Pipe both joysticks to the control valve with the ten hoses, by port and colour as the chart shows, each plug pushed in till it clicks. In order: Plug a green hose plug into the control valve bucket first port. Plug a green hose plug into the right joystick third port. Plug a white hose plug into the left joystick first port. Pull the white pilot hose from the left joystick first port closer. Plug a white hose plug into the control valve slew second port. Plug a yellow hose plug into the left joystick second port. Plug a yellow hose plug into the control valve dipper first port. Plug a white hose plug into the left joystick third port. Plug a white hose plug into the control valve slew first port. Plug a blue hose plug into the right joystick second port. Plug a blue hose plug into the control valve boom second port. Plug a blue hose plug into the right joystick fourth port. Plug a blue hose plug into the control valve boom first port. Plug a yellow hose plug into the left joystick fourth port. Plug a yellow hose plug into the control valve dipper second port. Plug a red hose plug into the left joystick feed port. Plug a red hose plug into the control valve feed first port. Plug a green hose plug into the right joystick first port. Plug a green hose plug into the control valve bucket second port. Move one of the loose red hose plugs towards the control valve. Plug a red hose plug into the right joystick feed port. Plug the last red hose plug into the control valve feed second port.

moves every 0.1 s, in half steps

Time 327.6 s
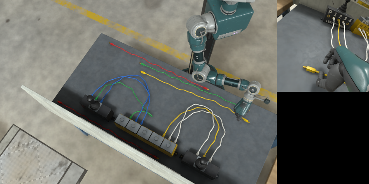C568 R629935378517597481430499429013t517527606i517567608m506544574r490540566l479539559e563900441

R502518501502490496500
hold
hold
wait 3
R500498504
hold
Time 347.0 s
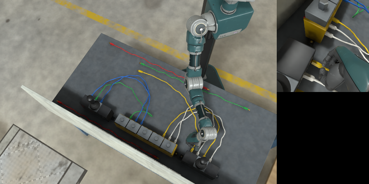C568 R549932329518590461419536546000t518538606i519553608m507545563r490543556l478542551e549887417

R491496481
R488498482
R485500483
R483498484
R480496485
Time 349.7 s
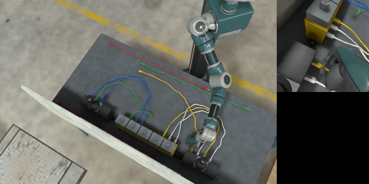C568 R548932328518590460419537546000t517538606i519553608m507545563r490543556l478542551e585874414

Re524450473
Re521448472
R490494487e514448471
Re510448472
Re506446470
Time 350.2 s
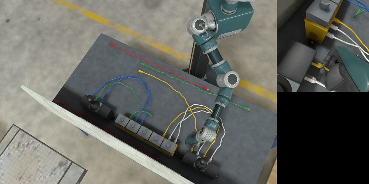C568 R548932328518590460419537546000t518538606i519553608m507545563r490543556l478542551e593862410

R490496487e502446470
Re497446471
R492494488500500500500e493448471
Re488448471
Re484450471
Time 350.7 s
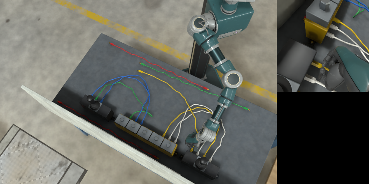C568 R548932328518590460419537546000t518538606i519553608m507545563r490543556l478542551e595848404

R491496490e481452473
R495496496t503519488i504483487m500500502r500500501l500499501e488462482
R500496504t501506495i501497495m500500504r500500504l501497503e500474494
R503496508t500492501i499511500m499500506r500499506l501498507e503484497
R503498508t499488502i498514500m499499509r500498508l501499507e501488498
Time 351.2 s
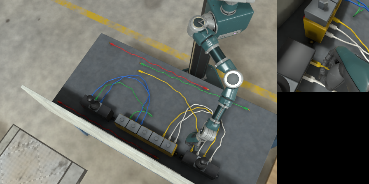C568 R549932328518590460419537546001t518535606i519558607m506545568r490542561l479539556e595839401

R502498510t499486503i498514501l500500505e499490497
R503498512t500494500i499506500m500499504r500498503l500500502e499490497
R507496509t500499499i500501500m500500502r500500501l500500501e499490497
R506496507r500500501e497490497
R505488509i500499500e501484498
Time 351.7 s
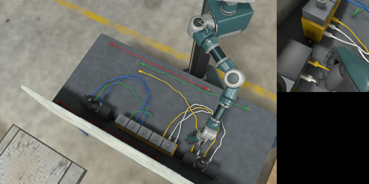C568 R549932330518590460419536546014t517527607i517567607m506543574r490540566l478539559e595836401

R505478515t500501500e505476498
R504466528e511452500
R500458541e511434500
R489456563502506501500
R476462583503514503500
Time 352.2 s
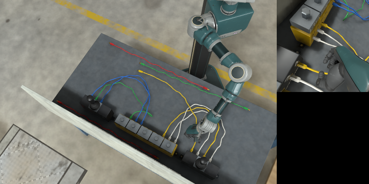C568 R547922341516590460420536549013t517527607i517567607m506544574r490540566l478539559e599822402

R465476594503520503500
R458486595504526506500e456412481
R451496595506528507500e433404469
R455496587505526504500e442434478
R453500595507528505500e468472489
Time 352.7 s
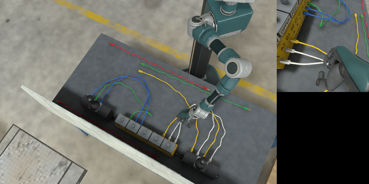C568 R534920365502592461432530567013t517527607i517567607m506544574r490540566l478539559e592805400

R454498593505528504500
R452498593505528504500
R450500594507528505500
R450500594507528505500e471502486
R450500592507528503500e462500482
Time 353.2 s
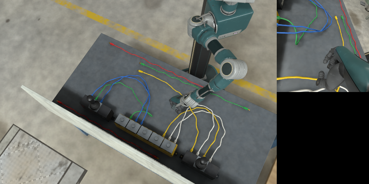C568 R521920387490594466448525582013t517527607i517567607m506544574r490540566l478539559e586803397

R450500592507530503500e452502480
R451500595507528503500
R452498593507528503500
R452498593507528503500e434508481
R450500592507528503500e423508481
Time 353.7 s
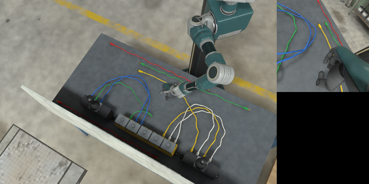C568 R506920414480595477474517595013t517527607i517567607m506544574r490540566l478539559e571803392

R450500592508528501500
R450500592506528500500
R452498593506528500500
R450500592508528501500e405518499
R450500592508528501500
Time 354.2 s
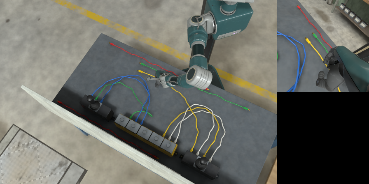C568 R491920438474596489499511599013t517527607i517567607m506544574r490540566l478539559e546805389

R450502592506528500500
R450506592506528500500
R454522589508528501500e410550518
R457538582507528499500
R467550562507528499500
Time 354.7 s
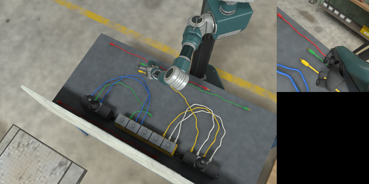C568 R478927461474597502525505597013t517527607i517567607m506544574r490540566l478539559e520815394

R479556539507528499500
R490550518507524499500
R500536506505520498500e493550506
R501520503503512499500e493528506
Re497512503
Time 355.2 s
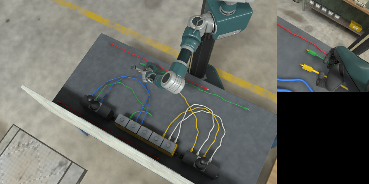C568 R476937464476596511541500591013t517527607i517567607m506544574r490540566l478539559e517830395

hold
hold
hold
hold
R490500504
R475502507
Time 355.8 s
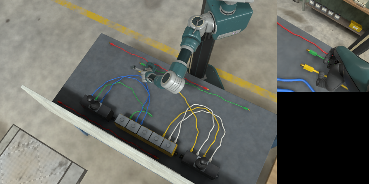C568 R475937464476596511541500591013t517527607i517567607m506544574r490540566l478539559e516831396

R469506506
R471510507498500499500
R475516507
R481520505497498501500
R488522503e500532506
